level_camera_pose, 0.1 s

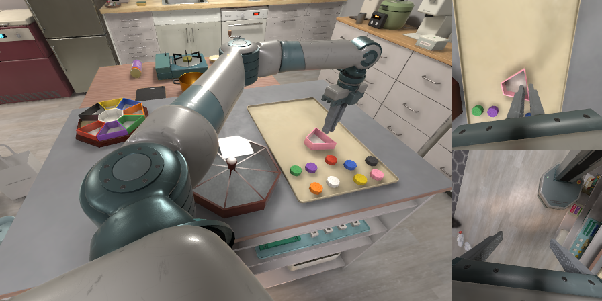R 523 240 -251, 0 100 0, -47 0 88, 128. L 367 465 590, -1 100 0, 91 1 42, 12. Base. Head 62 44. Camera 533, 0 70 72, 100 0 0
R631560187500600500453500588128 L592616397499600500591501542012 B500500500 E500500

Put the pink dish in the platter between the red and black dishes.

L592617398500600500591500542012
